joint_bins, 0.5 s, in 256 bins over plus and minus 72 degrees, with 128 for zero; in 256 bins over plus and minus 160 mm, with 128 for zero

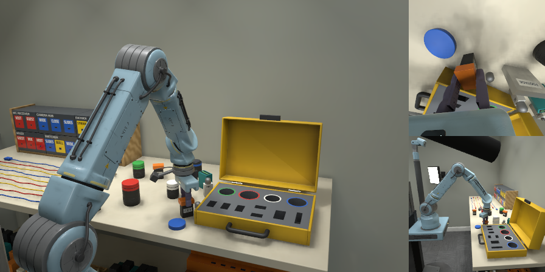R joints 11 36 10 109 -22 42 40, 547 -28 57, 0 -1 -100, 69 72 -1, 28. Torso joints 490. Base. Camera -336 -465 544, 89 37 -27, 38 -93 -2

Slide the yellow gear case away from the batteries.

128 128 128 128 128 128 128 139 129 128 128 128
